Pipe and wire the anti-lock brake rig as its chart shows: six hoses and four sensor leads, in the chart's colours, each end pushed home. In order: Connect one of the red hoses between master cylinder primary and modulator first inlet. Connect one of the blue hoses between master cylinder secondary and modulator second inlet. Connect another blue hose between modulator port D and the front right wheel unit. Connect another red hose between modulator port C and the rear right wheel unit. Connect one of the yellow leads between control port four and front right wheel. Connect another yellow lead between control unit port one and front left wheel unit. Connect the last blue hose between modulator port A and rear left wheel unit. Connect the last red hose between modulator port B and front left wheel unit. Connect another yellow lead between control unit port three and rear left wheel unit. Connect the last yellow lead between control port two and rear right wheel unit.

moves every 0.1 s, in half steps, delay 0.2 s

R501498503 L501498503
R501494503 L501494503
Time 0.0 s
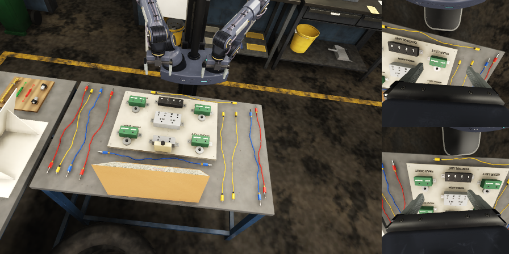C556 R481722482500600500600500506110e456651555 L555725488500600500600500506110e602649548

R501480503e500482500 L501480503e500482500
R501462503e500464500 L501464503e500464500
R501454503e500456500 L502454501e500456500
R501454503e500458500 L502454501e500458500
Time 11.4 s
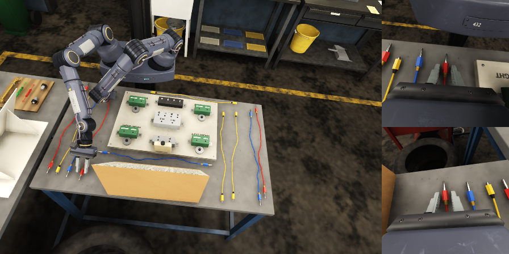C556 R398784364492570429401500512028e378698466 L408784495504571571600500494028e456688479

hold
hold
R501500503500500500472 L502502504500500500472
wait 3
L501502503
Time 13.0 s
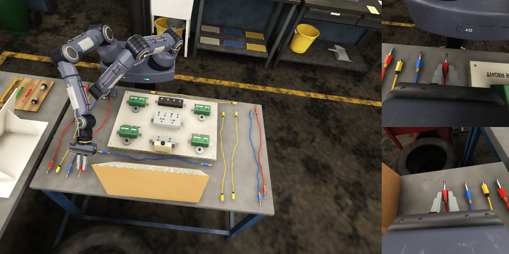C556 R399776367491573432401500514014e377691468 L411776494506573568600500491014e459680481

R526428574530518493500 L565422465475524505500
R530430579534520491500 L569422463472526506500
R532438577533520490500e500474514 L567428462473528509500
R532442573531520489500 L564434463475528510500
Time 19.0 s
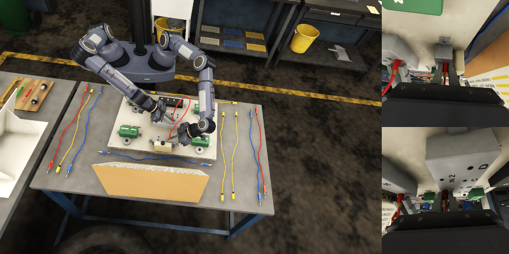C556 R504768439572569493510500600014e399687467 L502768409428569504494499400014e539698479

R497510501 L497510501
R497502501501500506514 L497502501500500496514
R496500502 L497500501
R496500502
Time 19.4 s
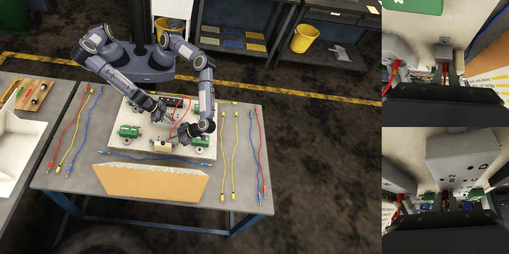C556 R504768438572569493510500600014e399687467 L502768408428569504494500400014e539698479

L499500502498498499500
hold
hold
R497496501 L500496496
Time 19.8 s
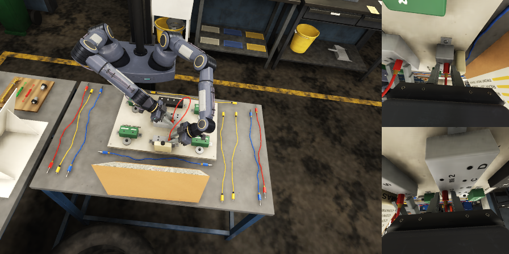C556 R504768439571570494510499600028e400686468 L502768409429570504494500400027e539697479

R494490501 L513486499
R487482501499498502500 L531474503
R477474499500498504500 L552458507
R464472496502498508500 L563450512499498497500
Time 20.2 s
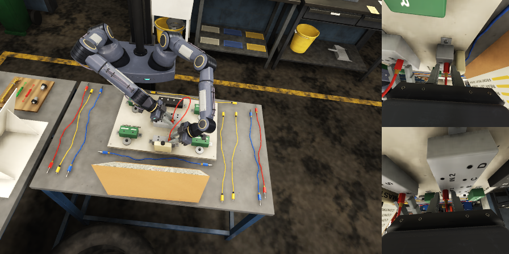C556 R502766438570571494509500600028e399684469 L505766409429570504494500400028e540696480

R443474490501498517500 L573444516498498492500
R423478484501498524500 L576444518500498486500
R413486480502496530500 L569450515500498478500
R407496474503494535500 L556460512500496474500
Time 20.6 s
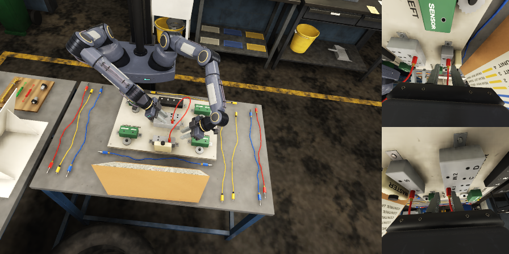C556 R493761436563577495508500600028e396679471 L519756411432573502496499400028e543692484

R410500474502494537500 L541470507499494468500
R415504477501496536500 L530480505500494467500
R420506477501496536500 L524484503499494464500
R429506478502494534500 L518490502500494462500
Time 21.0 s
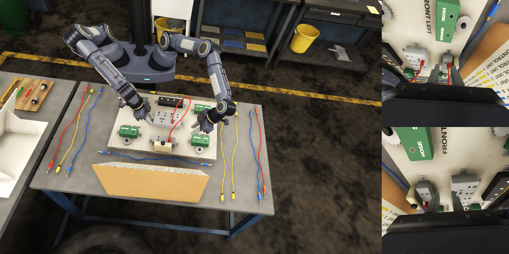C556 R472760430539592498504500600028e395671476 L531748413451587500500500400028e542680488

R435508480501494532500 L512494503500494462500
R440508483501496532500 L509496501502494463500
R446506484500496531500 L508498503502496463500
R449504484500496531500 L506498502502496463500
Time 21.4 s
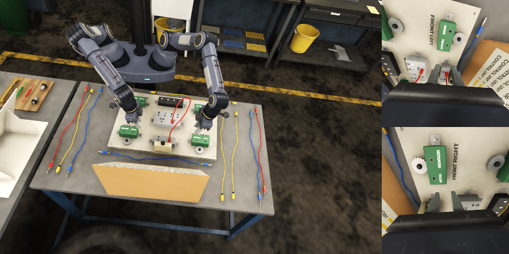C556 R458762425515599501500499600028e399671476 L535747413477597499504500400028e535672490

R454504487499496528500 L506498502502496468500
R464502489498496525500 L506498502501496472500
R475500494499496521500 L508500503501498477500
R482500495499496516500 L505498503501498484500
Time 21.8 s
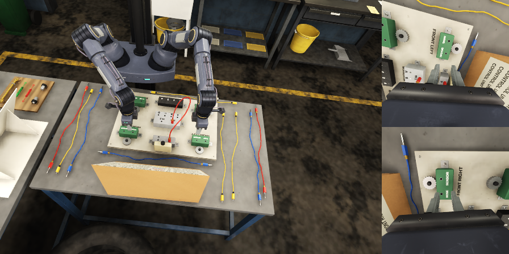C556 R448763422495600500497500600028e404672476 L537747413500600500507500400028e528667489

R489500498499498509500 L501498503501498491500
L499498502
hold
hold
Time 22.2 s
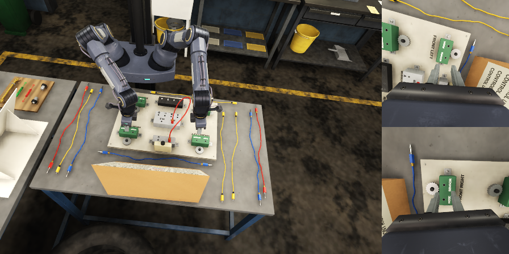C556 R446763421487599500496500600028e407673476 L538747413509600500508500400028e525666488

hold
hold
R498500503
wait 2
R499498502
hold
B500501499
B502508493
B506522483
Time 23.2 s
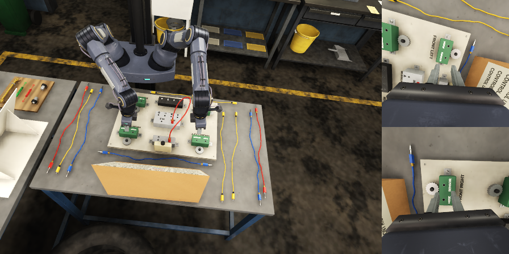C556 R446763421487599500496500600028e407673476 L537747413509600500508500400028e525666488

B510536472
B513546464
B515552460
B515551460
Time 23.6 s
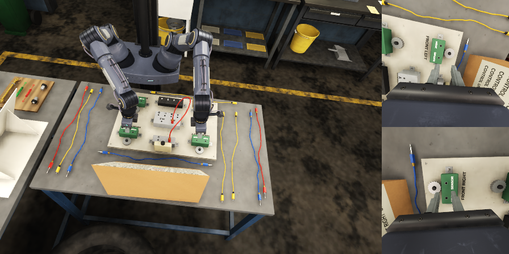C556 R449763417487599501504500600028e415673475 L539747402509600500500500400028e533666478

R498498503 B513547463
B510536471
B506523481
hold
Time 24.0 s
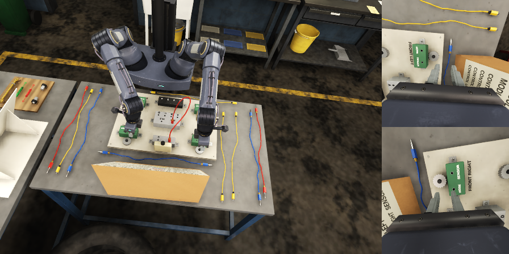C556 R454764412487599502514500599028e425672473 L542747387508600499490500401028e544666463

hold
hold
hold
hold
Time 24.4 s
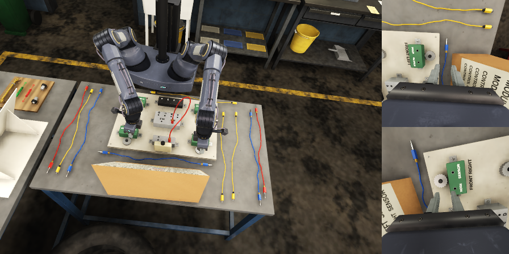C556 R453763412487599502516500599028e426672473 L541747386509600498488499401028e544666462

hold
hold
R492498497500498507500 L502498501500498493500
R485496493500498514500 L508500498498498485500
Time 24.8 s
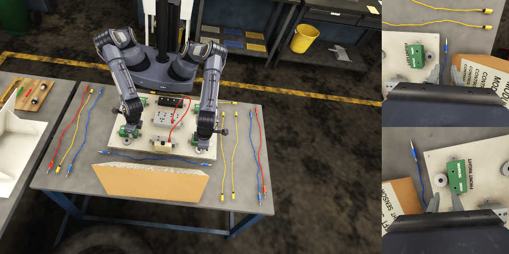C556 R454763411487599502516500599028e426673473 L542747386508600499488500401028e545666462

R478498490502498520500 L511502498497498479500
R466500490503496525500 L513506501497498475500
R456500486505494529500 L513512501498498470500
R450502482504494531500 L513518501497498467500
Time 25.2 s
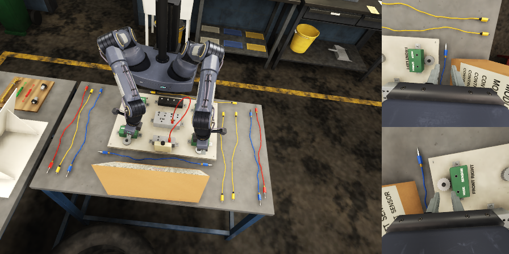C556 R450763409476597503514500599028e430674472 L544748385520598498490500401028e542666461

R445504479504494531500 L513524501497498465500
R442504475501494532500 L513530501497498465500
R438506470501494532500 L512538500495498466500
R435510468501494532500 L512544500497498467500
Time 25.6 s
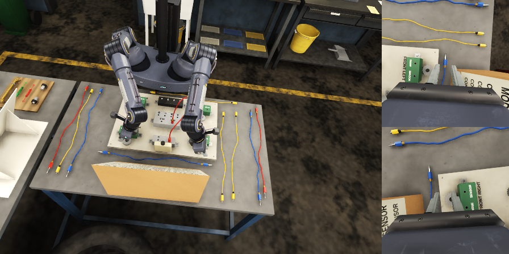C556 R439764405454589505510500600028e436680469 L547753385544590496491500400028e533667459

R435516468501494529500 L510550499498500470500
R441520470501494524500 L507552500498500473500
R455522478501496517500 L504550500497500479500
R467524484500498512500 L502544501498500485500
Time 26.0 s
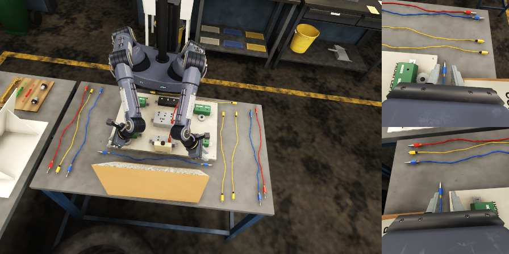C556 R425767397436576503505500600028e440691465 L550763384563577495492500400028e524675454

R479522492499498509500 L501534503
R491518499 L501522503499500497500
R497508501 L501508503
R499502502
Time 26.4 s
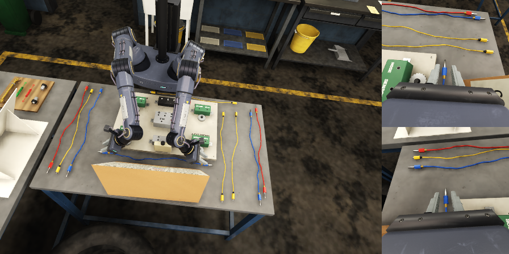C556 R419773394429571503503500600028e441701463 L550772384570571495493500400028e518683450

L499498502
hold
hold
hold
R501516503 L500516504
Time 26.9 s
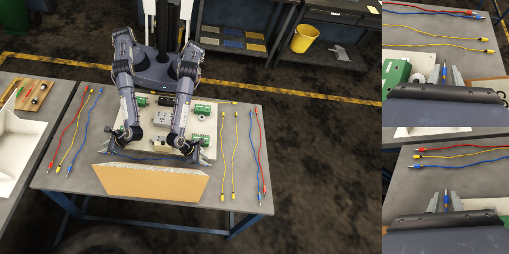C556 R419773394429571502503500600028e442702463 L551773384571571495493500400028e518684449

R502536501 L501536503
R500542500 L502542501
R499534502 L501534503
R501524503 L500524504500500500500
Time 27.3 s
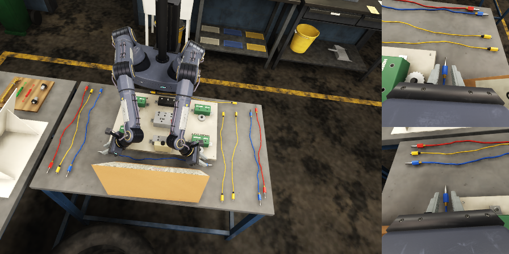C556 R420778393429571502503500600028e442705462 L551778384571571495493500400028e517687448

R501516503 L501516503
R498508503 L501510503
R498504503 L498504503
hold
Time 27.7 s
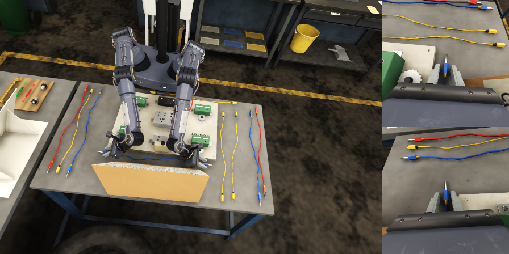C556 R420784393429571502503500600028e443711462 L551784384571571495493500400028e517691447

hold
hold
R501502503500500500472 L498502503502500501472
hold
hold
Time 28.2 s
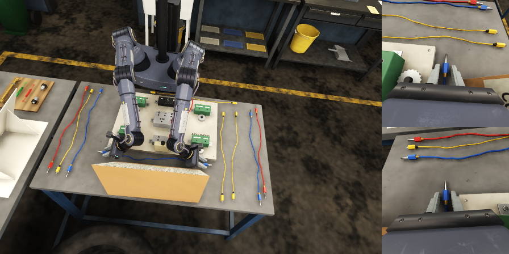C556 R420784393429571502503500600028e443711462 L551784384571570495493500400028e517691447

hold
hold
hold
hold
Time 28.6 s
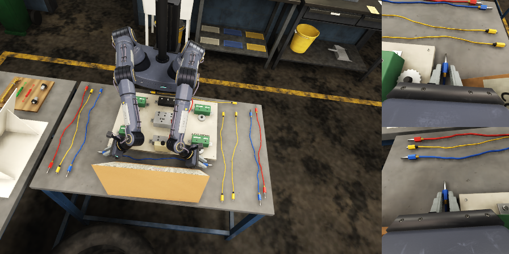C556 R420784393429570503504500600015e443711462 L551784384570571495493501400015e517692447

L500502504500500500500
hold
hold
R498478503 L500480504
R498454503 L498454503
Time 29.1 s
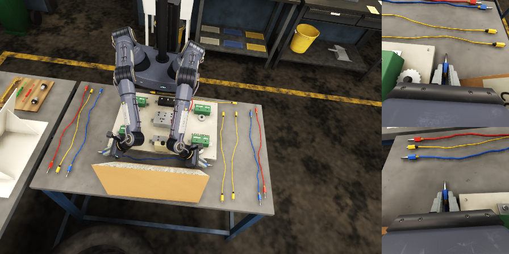C556 R420784393429570503504500600014e443711462 L551784384571571495493500400014e517692447

R500428504 L496426502
R500416504 L498414503500498500500
R501404503500500496500 L497402505501496503500
R501402503500500493500 L491394506501492506500
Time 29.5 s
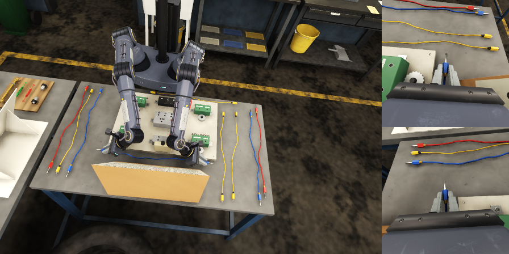C556 R420775393429570502503500600014e442704463 L550775384570571495493500400014e517686449

R501406503499500490500 L486394510501488510500
R501414503500502486500 L482396513499484513500
R503424502500502478500 L476398515498478518500
R503440502500500474500 L471410519499474523500
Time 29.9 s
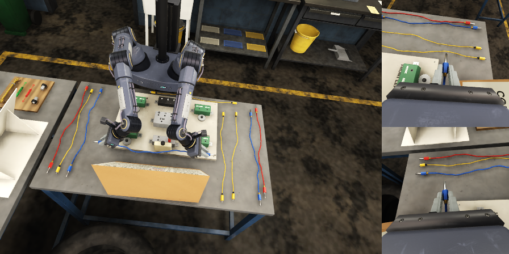C556 R420755393433574502503500600014e440690466 L549754385567574499498501400014e520674455

R504456500498500473500 L470426521498474525500
R506470502498500473500 L470438521496472526500
R509482501498500473500 L468450520496472526500
R507488500499500471500 L468456517494472525500
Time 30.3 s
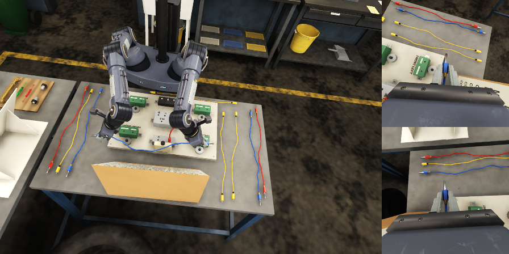C556 R422741393449586502504500600014e433681468 L542732389551585510518500402014e525666460

R509492501499500471500 L467462519492472523500
R508496503498500473500 L467466519491474525500
R510500504498500470500 L467468519489472524500
R511502502498502470500 L469472518488472523500
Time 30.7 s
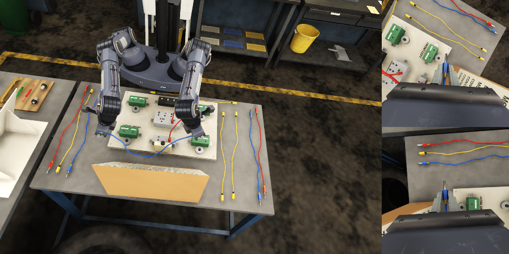C556 R423739392466594502504500600014e428680469 L536724392535593514536500407014e527663462

R511504502499502471500 L468474517485474524500
R511504502498500473500 L468476517485474524500
R512504503497500472500 L466478516484474521500
R514506504499500471500 L467478515483474520500
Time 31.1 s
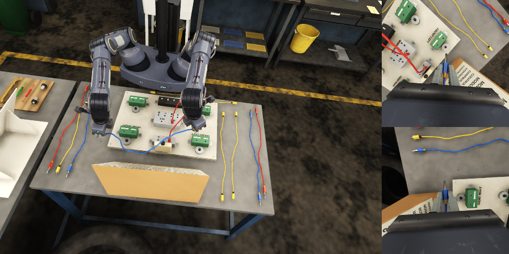C556 R426739392487599501504500600014e421679470 L529718395515598509555500416014e532657468

R514506504499500471500 L468478517482474521500
R515506502497500472500 L468480517482474521500
R517504504497500472500 L468482517479474518500
R518504505499500471500 L468482517478476517500
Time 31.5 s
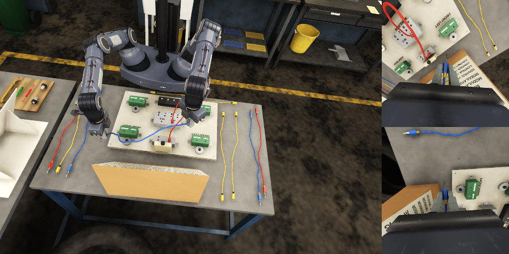C556 R429741392511599500504500600014e412679471 L521713398496600496572500431014e538648480

R520502506499502471500 L469482518477476518500
R525498506499502471500 L470482521477476518500
R534490510498500470500 L469484530476478515500
R542488515498500470500 L465488540473480513500
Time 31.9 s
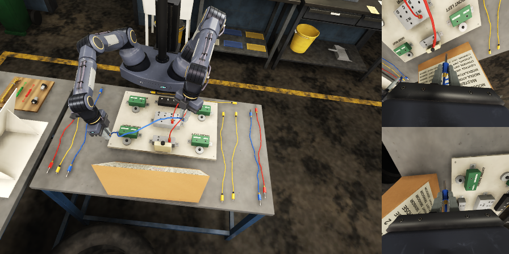C556 R434742393532595499505500600014e405681472 L514710402485596477584500446014e542642493

R551490521497502472500e466498512 L461498553473480513500
R560494522497502475500e471500512 L460510562473482513500
R561500523498502477500 L463520566476484511500
R559504523498502480500 L468528565481486507500
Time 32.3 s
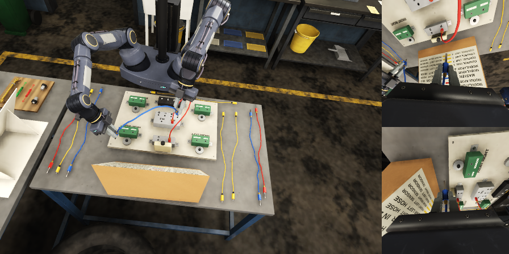C556 R444740396552585497506500600014e398680475 L506709411481587455592500460014e548638510

R554508523500502486500 L471532560485490505500
R549510520500502488500 L473532554487492506500
R548510518499500490500 L477534547490494505500
R545512519498500492500 L480534542493494503500
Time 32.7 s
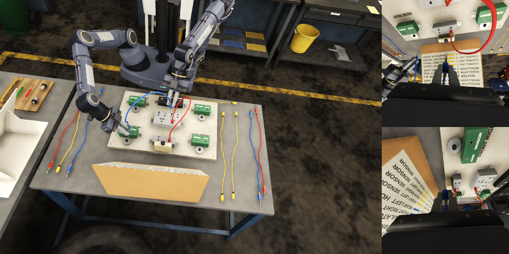C556 R456741400563578495507500600014e396679476 L499715424481579442595500469014e552637518

R545514519500500493500 L482538539493494503500
R540512519499502494500 L484538533493496503500
R540514519499502494500 L485540531494496501500
R537514516 L487540527494496501500
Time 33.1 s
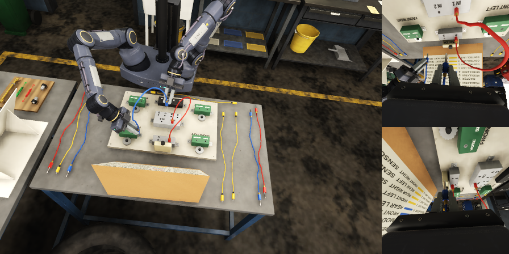C556 R465744403567574495508500600014e396680476 L495722432482575437596500473014e552637518

R538516515499500497500 L487544525494498501500
R538516515499500497500 L489546521496498502500
R536518514500500496500 L488548519497498501500
R535518513499500497500 L489552514497498501500
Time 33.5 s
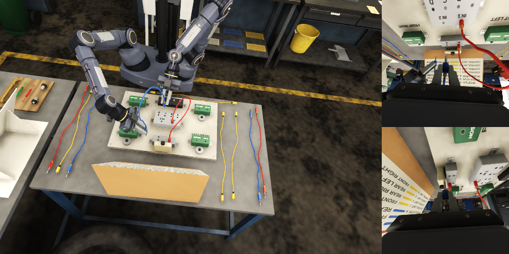C556 R475748407569572494509500600014e398680475 L492733438483572433597500475014e546636512

R534520510498502499500 L490556508497498501500
R531520510498502499500 L493558503
R525518509 L493556500
R518514505 L494548498
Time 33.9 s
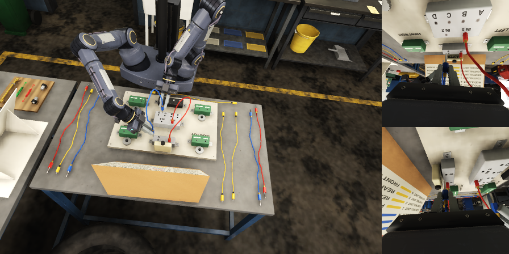C556 R481752409570571493509500600014e399682473 L490743440483571432597499476014e538637504

R514510504 L497538498
R510506504 L498526499
R503502502 L499512502
hold
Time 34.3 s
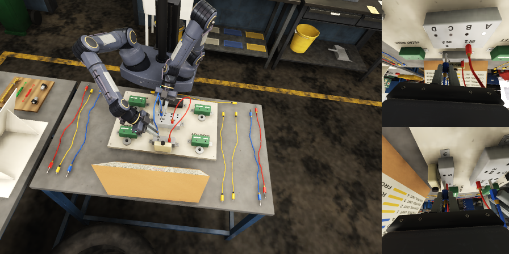C556 R486756410571571493509500600014e402684472 L489755439483571432597500476014e528642488

hold
hold
hold
L500498500
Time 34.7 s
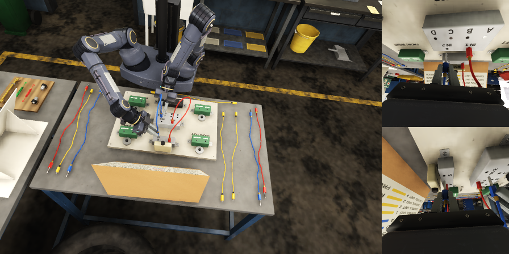C556 R486756410571571493509500600014e402684472 L489756440483571431597500476014e528642488

R502498501 L502498501
L503500502
R502498501
hold
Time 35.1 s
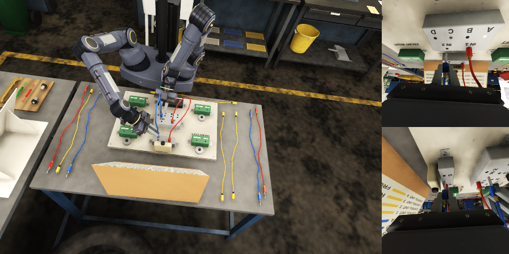C556 R487756410571571493509500600014e402684471 L489756439483571431597500476014e528642488

L499498502
hold
hold
R499508502501500498500 L501508503497500501500
R499518502 L501516503
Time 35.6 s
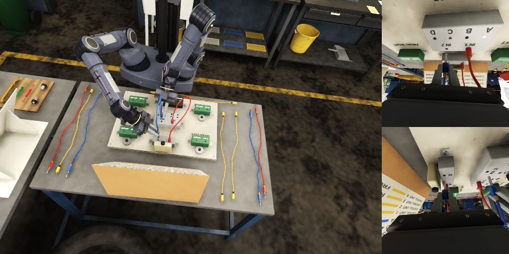C556 R487756409571571493509500600014e402684471 L489756439483571431597500476014e528642488

R499520502 L500518500
R501516503 L500514500
R501516503 L501514503e497516475
R501516503 L501516503e502518471
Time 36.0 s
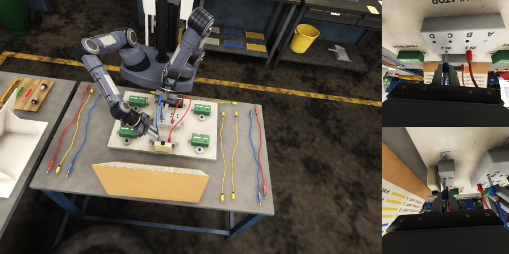C556 R487760409571570494509500600014e402687470 L489759439483570431597500476014e526645483

R501510503
L499504502
L499498502
hold
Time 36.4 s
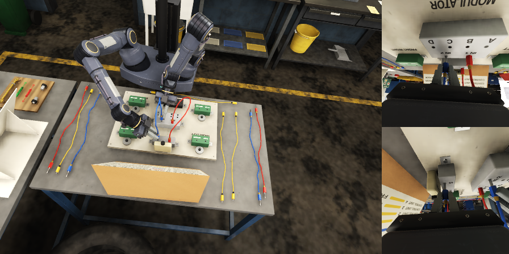C556 R487763409571570494509500600014e402688470 L489762439483570431597500476014e526648479

hold
hold
R499512502 L500512500e503518476
R499526502 L500528500e506534454
R499536502 L500536500e506544447
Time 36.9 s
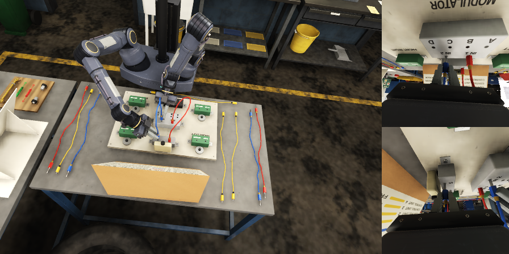C556 R487763410571570493510500600014e402688470 L489763439483570430597500476014e527649477

R501536503 L500534500e510542452
R501536503 L500534500e510538459
R501530503 L500522500e512524477
R501518503
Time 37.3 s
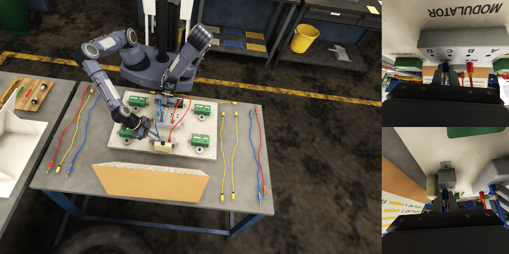C556 R487767410572569493510500600014e401691469 L489767439483569429597500476015e527655470

hold
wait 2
R499508502 L500510500
R499502502502500504514 L500502500506500499514
R499500502 L499500502504500500500
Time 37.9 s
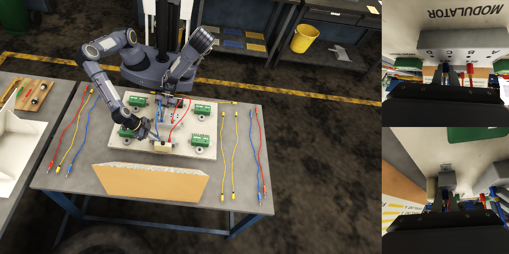C556 R487768410572569493510500600014e401692468 L489767439483568429597500476014e530656468

hold
hold
R500498500499500502500 L499500502
hold
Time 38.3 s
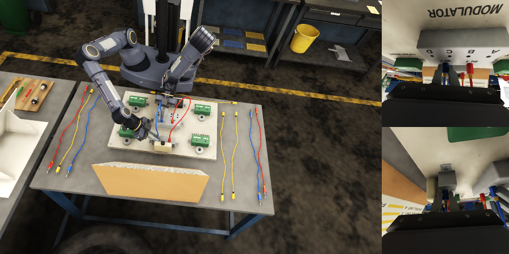C556 R487768410571570494509499600027e401692469 L489767439483570430597500476020e530656469

R498496496 L502498501
R488484497 L502488504
R475468498 L502476508
R458448502 L499464513501500498500
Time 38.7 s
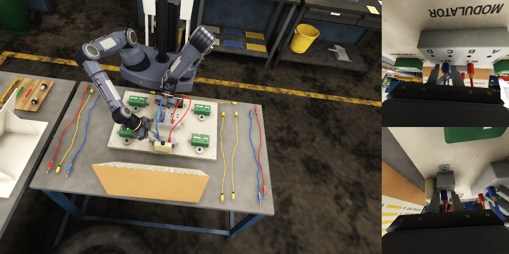C556 R487768411571570495508499600028e401691469 L489767439483570431597500476028e531655470

R445434505499500502500 L498454515504500498500
R433428512500494507500 L493448519506498499500
R432430514500488512500 L490448522508498498500
R434442510499482516500 L488454523512498496500
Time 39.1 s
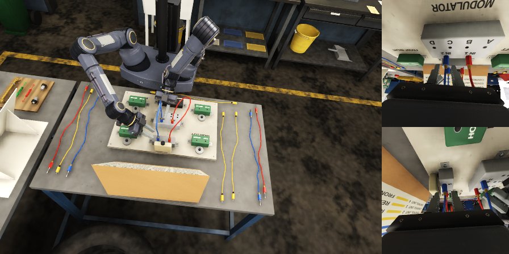C556 R479758411570571494509499600028e397685473 L489760441483571432597500476028e533648479

R439458506500478522500 L485462524517498496500
R448474503500476526500 L482470521517498496500
R457486501497474527500 L484478521517498496500
R462494500497472527500 L485486519517496496500
